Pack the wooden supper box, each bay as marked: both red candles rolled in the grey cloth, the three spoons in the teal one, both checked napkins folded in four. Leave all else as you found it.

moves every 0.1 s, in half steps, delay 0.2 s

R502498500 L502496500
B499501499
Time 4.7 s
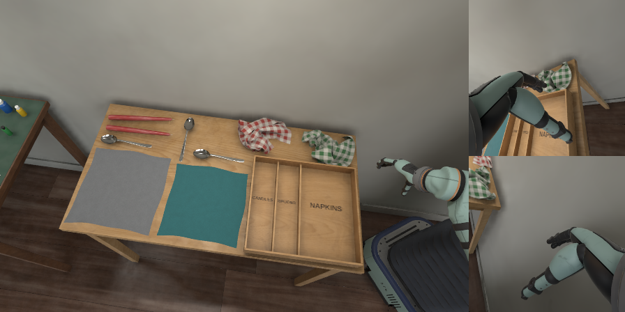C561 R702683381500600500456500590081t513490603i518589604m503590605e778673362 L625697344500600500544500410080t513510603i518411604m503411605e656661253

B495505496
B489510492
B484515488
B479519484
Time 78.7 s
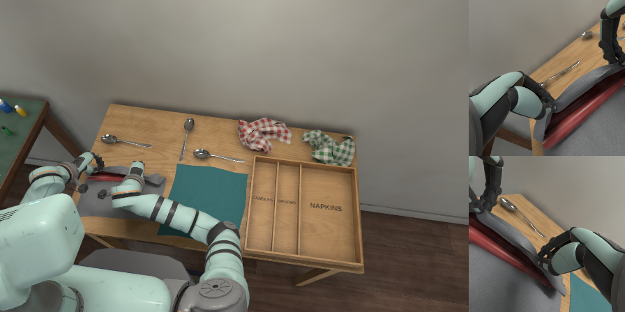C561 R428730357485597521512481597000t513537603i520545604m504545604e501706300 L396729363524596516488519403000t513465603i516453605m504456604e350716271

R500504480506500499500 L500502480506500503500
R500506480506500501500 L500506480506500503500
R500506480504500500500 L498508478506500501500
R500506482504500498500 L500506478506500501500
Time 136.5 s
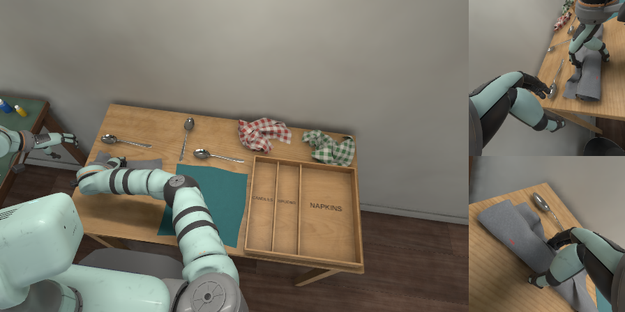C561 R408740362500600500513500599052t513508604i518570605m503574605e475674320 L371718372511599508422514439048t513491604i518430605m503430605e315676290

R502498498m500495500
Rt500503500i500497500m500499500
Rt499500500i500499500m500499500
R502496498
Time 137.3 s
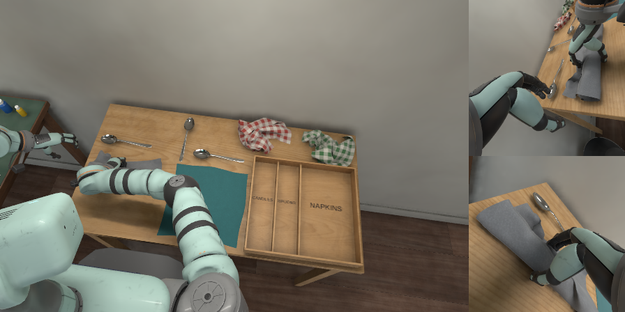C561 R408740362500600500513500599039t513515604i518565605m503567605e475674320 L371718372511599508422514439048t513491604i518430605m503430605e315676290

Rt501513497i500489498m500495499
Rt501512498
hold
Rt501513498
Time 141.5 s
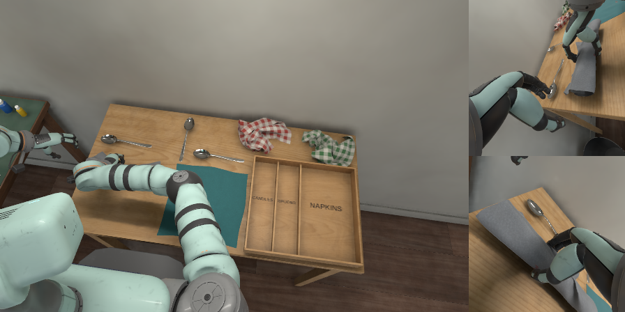C561 R409733362500600500513500599035t513516604i518564605m503564605e477671322 L371718372511599508422514439048t513491604i518430605m503430605e315676290

R545452488500482500500
R549466488498480500500 L502496498
R549480486498478500500
R551486487498478500500
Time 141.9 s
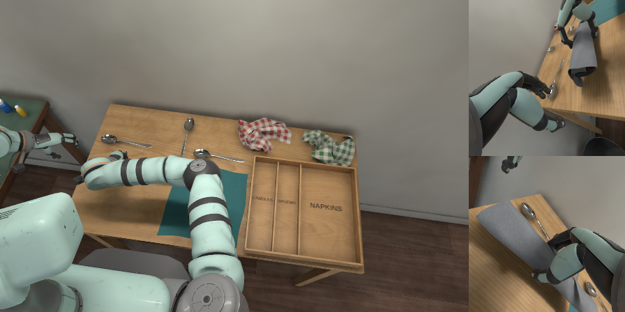C561 R417724360500600501500499600035t513516604i518564605m503564605e490664327 L371718372511599508422514439048t513491604i518430605m503430605e315676290

R554488485500480500500
R556488485500480500500
R558488485498478498500
R560490483498478500500e569484490
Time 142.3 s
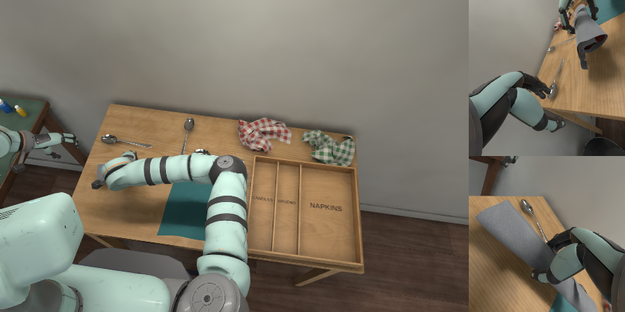C561 R429721357499600501482499598035t513516604i518564605m503564605e509661328 L371718372511599508422514439048t513491604i518430605m503430605e315676290

R560492483500480500500e570484486
R562492483500480500500e570484482
R564492484500480500500
R564492484498478500500
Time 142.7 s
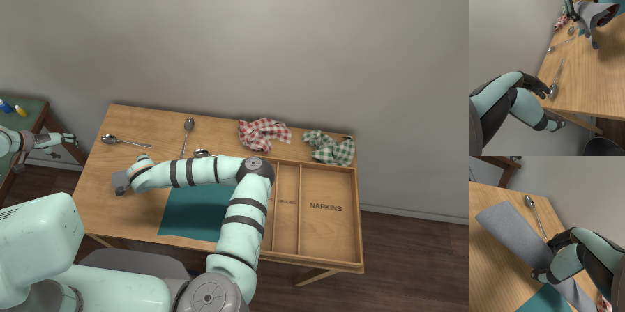C561 R442719354500600501466499594035t513516604i518564605m503564605e525658325 L371718372511599508422514439048t513491604i518430605m503430605e315676290

R564492484498478500500
R566494484500480500500
R566494484500480498500
R566496482498478498500
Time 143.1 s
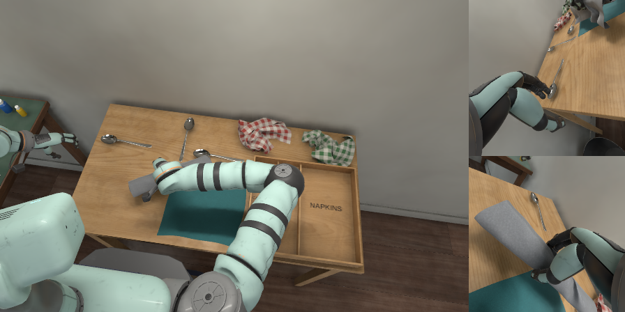C561 R456718350499600500451500587035t512516604i518563605m503564605e541655317 L371718372511599508422514439048t513491604i518430605m503430605e315676290

R566496484498478500500
R564494484500480500500
R564494484500480500500e542466458
R564496486500480500500e538460459
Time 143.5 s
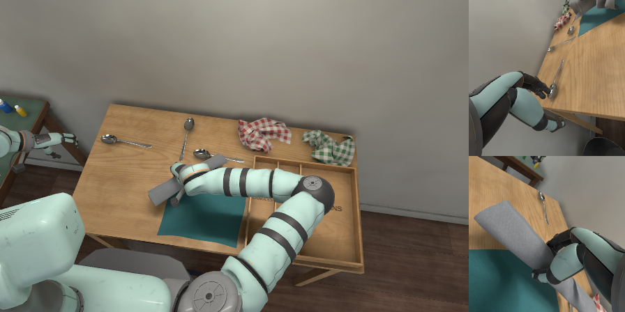C561 R470718347500600500437500578035t512516604i518563605m503564605e554649307 L371718372511599508422514439048t513491604i518430605m503430605e315676290

R562496485500480500500
R564498484498478500500
R566498484498478500500
R568500482498480500500
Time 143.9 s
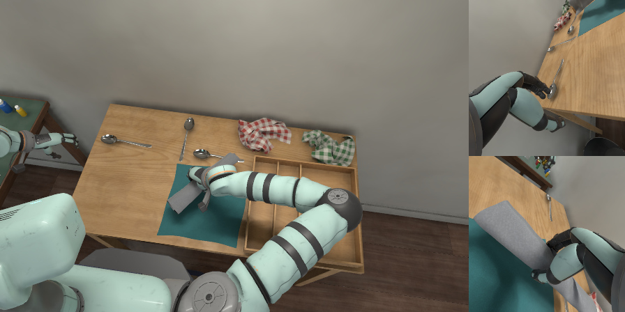C561 R484718344500600500426500567035t512516604i518563605m503564605e562640297 L371718372511599508422514439048t513491604i518430605m503430605e315676290

R570500482500482500500
R572498482500482498500
R574500483500480498500
R574500483500478500500
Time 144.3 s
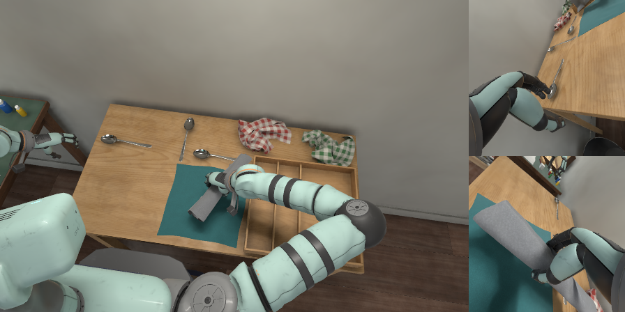C561 R500718340500600500417500555035t512516604i518563605m503564605e566632288 L371718372511599508422514439048t513491604i518430605m503430605e315676290

R574500481500478500500
R570500480500480500500
R568500482500480500500
R564500486500480500500
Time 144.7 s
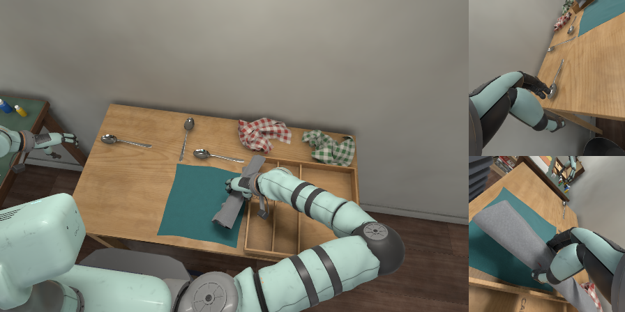C561 R514719337500600500410500543035t512516604i518563605m503564605e570634279 L371718372511599508422514439048t513491604i518430605m503430605e315676290

R557500487498480500500
R551500487498480498500
R545500488500480498500
R537498489500480500500
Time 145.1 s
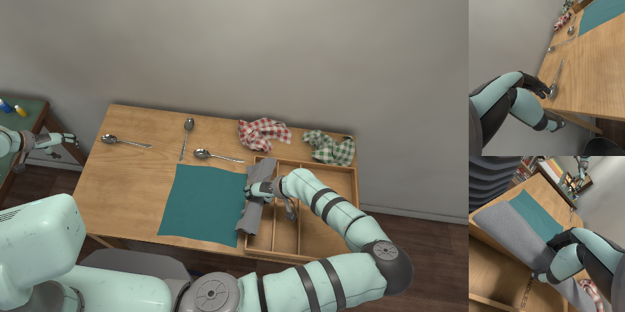C561 R530719333499600500404499527035t512516604i518563605m503564605e573636272 L371718372511599508422514439048t513491604i518430605m503430605e315676290

R529498491500482500500e497502508
R516498495500488498500e497498510
hold
hold
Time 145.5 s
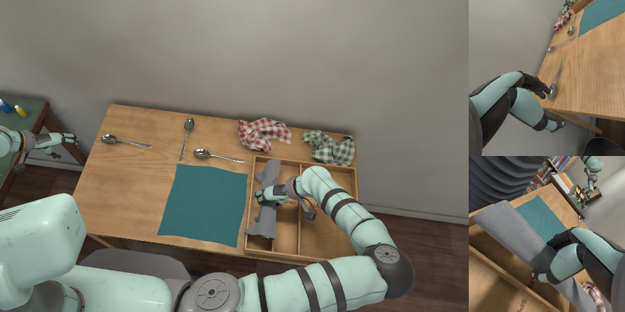C561 R537720331499600500401499515035t512516604i518563605m503564605e573636271 L371718372511599508422513439048t513491604i518430605m503430605e315676290

hold
hold
hold
R498496498
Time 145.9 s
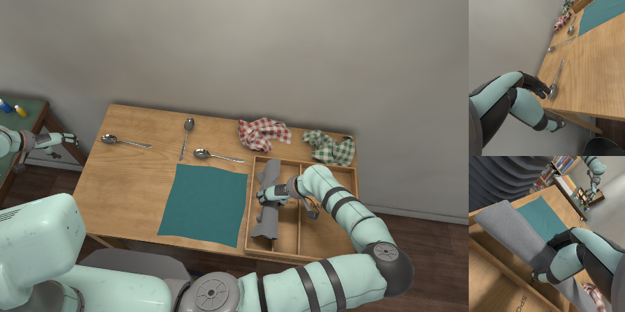C561 R537720331500600500401500513035t512516604i518563605m503564605e573636272 L371718372511599508422513439048t513491604i518430605m503430605e315676290

R496496498
hold
hold
hold
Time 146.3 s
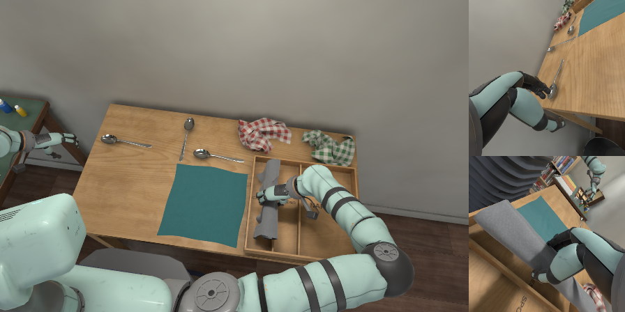C561 R537720331500600500401500513035t512516604i518563605m503564605e573636272 L371718372511599508422513439048t513491604i518430605m503430605e315676290

hold
hold
hold
hold
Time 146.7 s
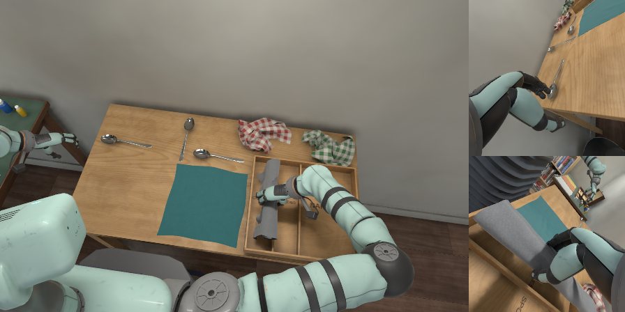C561 R537720331500600500401500513035t512516604i518563605m503564605e573636272 L371718372511599508422513439048t513491604i518430605m503430605e315676290

hold
hold
hold
hold
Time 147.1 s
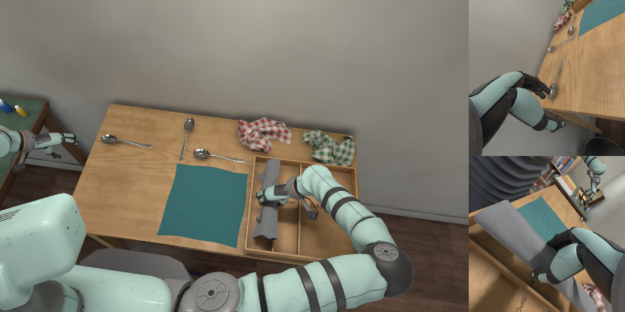C561 R537720331500600500401500513035t512516604i518563605m503564605e573636272 L371718372511599508422513439048t513491604i518430605m503430605e315676290

hold
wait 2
R502504498
R504512496
R506518497
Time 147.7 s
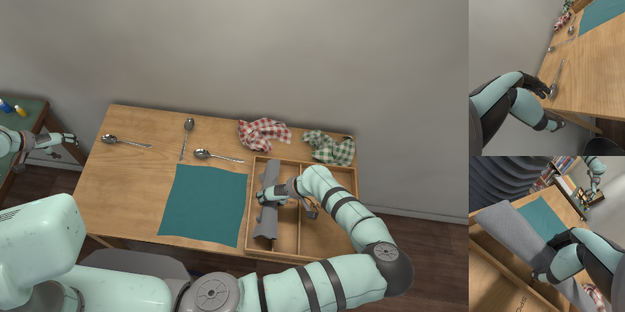C561 R537720331500600500401500513035t512516604i518563605m503564605e573636272 L371718372511599508422513439048t513491604i518430605m503430605e315676290

R506520499
R506522497500498500500
R506522497
R506518499
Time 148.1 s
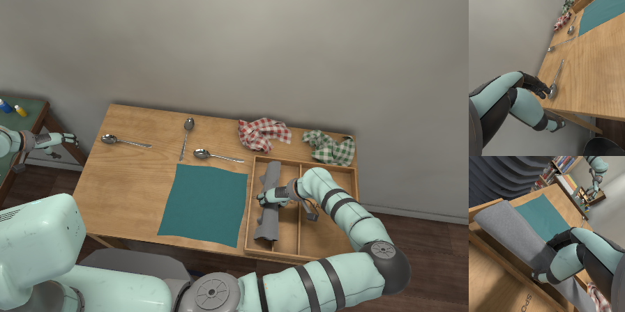C561 R539725331500600500401500512035t512516604i518563605m503564605e573639273 L371718372511599508422513439048t513491604i518430605m503430605e315676290

R502514498
R496510498
R490506499
R484504501
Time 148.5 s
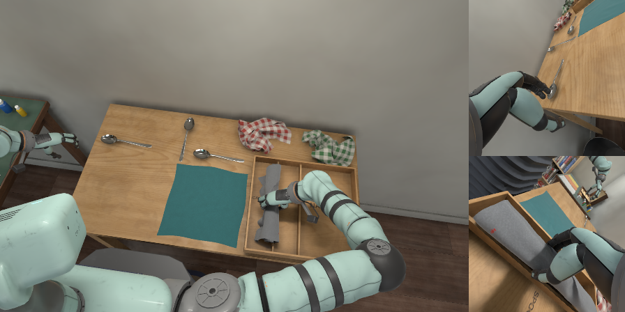C561 R539730331500600500401500512035t512516604i518563605m503564605e572641275 L371718372511599508422513439048t513491604i518430605m503430605e315676290

R482504500
R484504501
R484502499
R488502499
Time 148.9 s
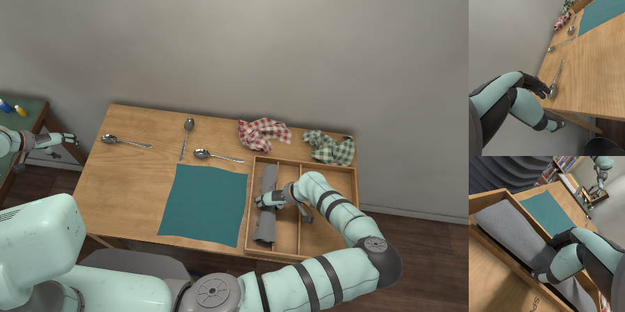C561 R536732331500600500401500512035t512516604i518563605m503564605e572643276 L371718372511599508422513439048t513491604i518430605m503430605e315676290

R492504499502500502500
R494506497
R496506498500500502500
R496506500500500504500
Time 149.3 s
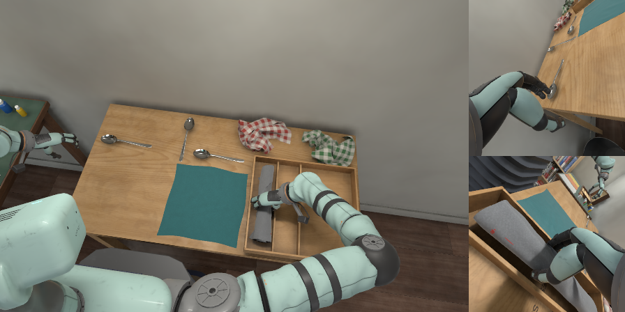C561 R534733332499600500401499512035t512516604i518563605m503564605e572644277 L371718372511599508422513439048t513491604i518430605m503430605e315676290

R496504500
R498502498
R496502498502500502500
R496502500
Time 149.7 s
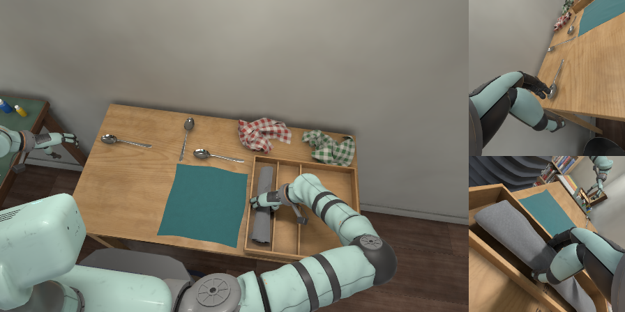C561 R533735332497600500401497512035t512516604i518563605m503564605e572645277 L371718372511599508422513439048t513491604i518430605m503430605e315676290

hold
hold
hold
R498498498
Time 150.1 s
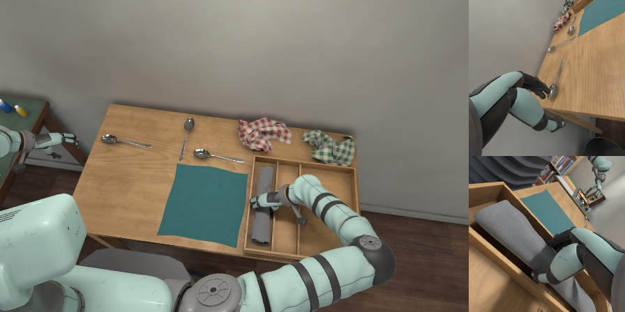C561 R533736332496600501401496512035t512516604i518563605m503564605e572646277 L371718372511599508422513439048t513491604i518430605m503430605e315676290

R498500498
R498502498
R498502498
hold
R498500498
hold
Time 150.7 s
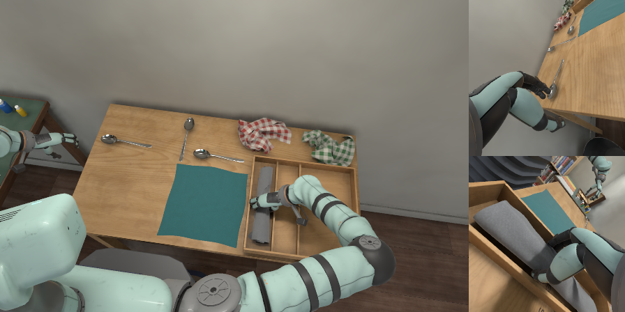C561 R533736332496600501401495512035t512516604i518563605m503564605e572647277 L371718372511599508422513439048t513491604i518430605m503430605e315676290

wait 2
Rt501510498i500494499m500498499
Rt501502500i500500501m500501500
Rt500496500i500504500m500503500
Ri500504500m500504500
Rt500495500i500504500m501504500
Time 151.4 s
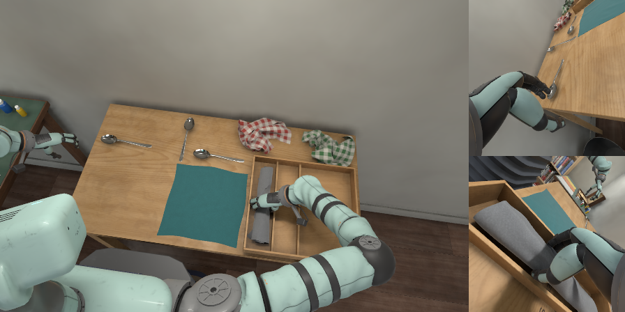C561 R533736332495600501401495512035t512516604i518564605m503564605e572647277 L371718372511599508422513439048t513491604i518430605m503430605e315676290

Rt500494500i500502500m501505500
Rt500493500m501506500
hold
Rt500492500m500507500
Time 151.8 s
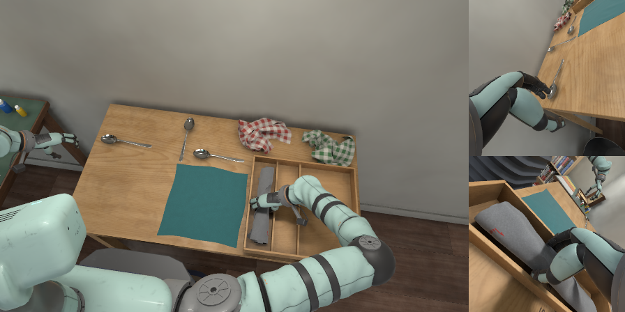C561 R533736332495600501401495512038t513515604i518567605m503564605e572647277 L371718372511599508422513439048t513491604i518430605m503430605e315676290

Rt500491500m500508500
Rt500490500
Rm500509500
Rt500489500m501510500
Rt500488500
Rt500487500m501511500
Rt500486500
Rm500512500
Rt500485499m500513500
